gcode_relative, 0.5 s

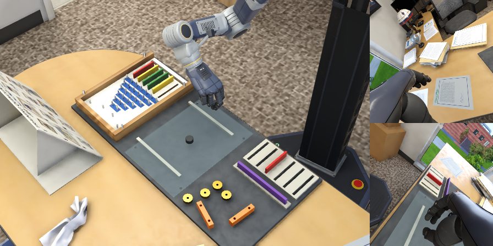R 326 -259 103, 1 4 -100, 20 98 4, 12, tips 15 33 124, 23 60 125, 7 61 125, -10 40 66, -21 39 59. L 371 334 413, 0 0 -100, -100 0 0, 96, tips 15 12 123, 21 -106 124, 4 -106 125, -13 -107 122, -28 -104 102. Base. Camera 1179 297 1189, -52 -40 -76, -58 82 -4

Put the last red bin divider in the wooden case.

T1 G91 G1 X21.0 Y133.1 Z0.8 A-0.4 B-0.2 C-0.5 S12.3
T2 G91 G1 X0.0 Y0.4 Z-0.1
